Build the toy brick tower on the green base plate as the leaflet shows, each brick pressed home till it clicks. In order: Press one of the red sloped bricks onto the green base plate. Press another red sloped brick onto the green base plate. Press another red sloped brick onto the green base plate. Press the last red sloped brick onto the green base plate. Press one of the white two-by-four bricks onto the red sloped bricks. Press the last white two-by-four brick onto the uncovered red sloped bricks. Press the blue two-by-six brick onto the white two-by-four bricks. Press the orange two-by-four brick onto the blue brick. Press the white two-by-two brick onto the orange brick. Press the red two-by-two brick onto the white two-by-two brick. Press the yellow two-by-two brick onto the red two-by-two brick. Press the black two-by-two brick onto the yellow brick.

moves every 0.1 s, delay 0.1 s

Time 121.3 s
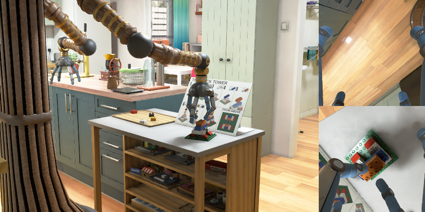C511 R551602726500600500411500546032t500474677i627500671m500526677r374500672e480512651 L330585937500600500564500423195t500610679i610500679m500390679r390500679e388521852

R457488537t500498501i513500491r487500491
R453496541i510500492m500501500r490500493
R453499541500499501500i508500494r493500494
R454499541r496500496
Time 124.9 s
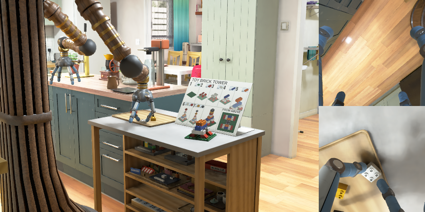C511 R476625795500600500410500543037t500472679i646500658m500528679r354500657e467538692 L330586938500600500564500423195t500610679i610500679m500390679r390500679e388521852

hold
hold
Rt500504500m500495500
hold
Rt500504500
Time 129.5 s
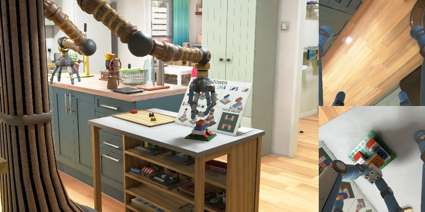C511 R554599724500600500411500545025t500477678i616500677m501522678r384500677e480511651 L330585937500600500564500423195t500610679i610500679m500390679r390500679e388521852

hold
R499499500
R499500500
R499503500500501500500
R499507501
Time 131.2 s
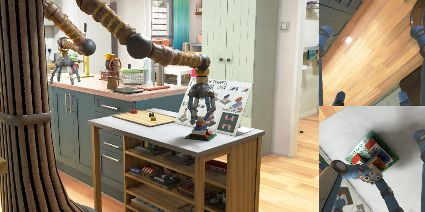C511 R554606724500600500411500546025t500478677i616500677m501522678r384500677e480514654 L330586937500600500564500423195t500610679i610500679m500390679r390500679e388521852

hold
R498503500t500509496m499486493
R498498500t500499500m500499500
R499498500m500501500
Rt500499500m500501500
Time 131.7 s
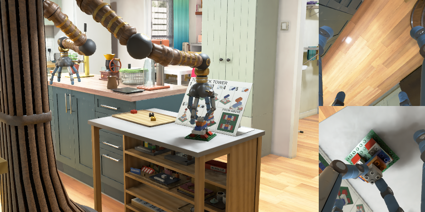C511 R554606724500600500411500546028t500476678i616500677m501524678r384500677e480514654 L330585937500600500564500423195t500610679i610500679m500390679r390500679e388521852

R498498500t500499499m500501499
R498497500t500498499m500502499
R498497500t500495500i513500494m500506500r488500494
R499495500t500494501i517500491m499505501r480500489
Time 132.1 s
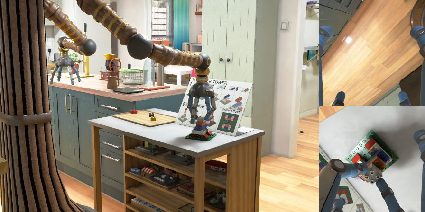C511 R554605724500600500411500546032t500474677i616500677m501526678r384500677e480514653 L330585937500600500564500423195t500610679i610500679m500390679r390500679e388521852

R499489499t500496501i521500487m499504501r480500488e505493500
R497482501500501500500i518500487r483500488e505491497
R489476511500502500500i514500489r488500491
R479473522500503500500r491500493
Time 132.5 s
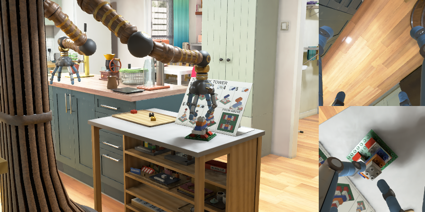C511 R553600725500600500412500547041t500469678i639500663m500530679r361500663e480511651 L330585937500600500564500423195t500610679i610500679m500390679r390500679e388521852

R468479534499508500500i504500496
R460489543499513500500i502500498
R456496548500517500500r499500499
R456499547500519501500
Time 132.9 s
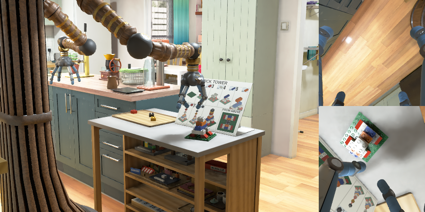C511 R539593741501600500420501560041t500469678i645500658m500530679r355500658e478517656 L330585937500600500564500423195t500610679i610500679m500390679r390500679e388521852

R456500547500519501500
R456500546500519500500e494521531
R456500546500519500500e494520533
R458500547500519500500
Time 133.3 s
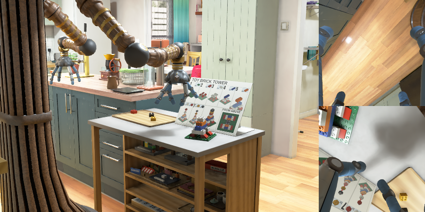C511 R521592761501600500441501581041t500469678i645500658m500530679r354500658e475527669 L330585937500600500564500423195t500610679i610500679m500390679r390500679e388521852

R459500548500519500500
R460499549501519500500
R461499550501519500500
R463500551500519500500
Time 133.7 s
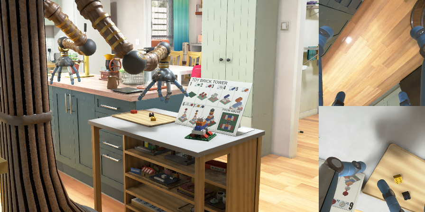C511 R503592783500600500467500595041t500469678i645500658m500530679r354500658e470536687 L330585937500600500564500423195t500610679i610500679m500390679r390500679e388521852

R464500551500518500500e496507548
R465500552501518500500e500502546
R468500553501519500500e514489544
R469500553501519500500e523479545
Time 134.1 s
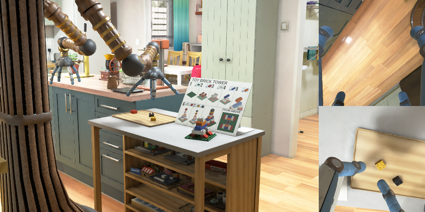C511 R488593806500600499496501600041t500469678i645500658m500530679r354500658e471536708 L330586938500600500564500423195t500610679i610500679m500390679r390500679e388521851

R472498554501519499500e522475549
R472498555502519500500e508482553
R473498556502519500500e495489554
R473500556502519500500e488490555
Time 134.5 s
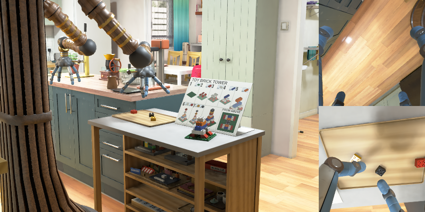C511 R475593831500600499525501597041t500469678i645500658m500530679r354500658e475528731 L330586938500600500564500423195t500610679i610500679m500390679r390500679e388521851

R473502555502519500500e484489555
R474506554502519500500e481487554
R475517550502519500500e477488551
R479529545502519499500e472490546
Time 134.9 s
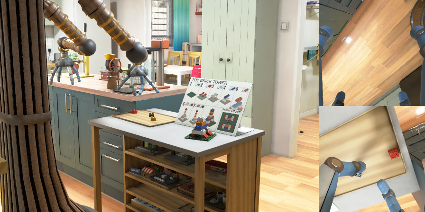C511 R463595856499600498553502585041t500469678i645500658m500530679r354500658e466523755 L330586938500600500564500423195t500610679i610500679m500390679r390500679e388521851

R486539532502518499500e469497535
R492543518502517499500
R497535507502513499500
R501522501503508500500
